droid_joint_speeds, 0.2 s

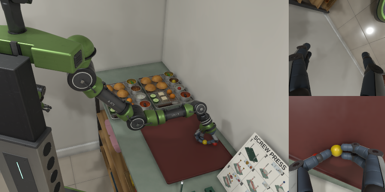R joints 60 33 63 -29 -68 -131, 358 -792 855, 0 -1 -100, 24 97 -1, 21, tips 0 -21 129, 12 17 131, -12 17 131. L joints 9 -9 101 -10 -108 -14, 414 293 734, 37 7 -93, -93 11 -36, 126, tips 0 75 145, 12 -74 147, -12 -74 147. Torso joints 631. Base. Camera -820 -727 2002, 78 20 -59, 26 -96 3

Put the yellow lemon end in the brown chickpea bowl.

[0.00, -0.01, 0.05, 0.01, -0.04, -0.02, 0.96, 0.000, 0.010, -0.008, 0.000, -0.006, -0.003, 0.000, -0.007, -0.003, 0.00, 0.00, 0.00, 0.00, 0.00, 0.00, 0.00, 0.000, 0.000, 0.000, 0.000, 0.000, 0.000, 0.000, 0.000, 0.000, 0.000, 0.000, 0.000, 0.00]
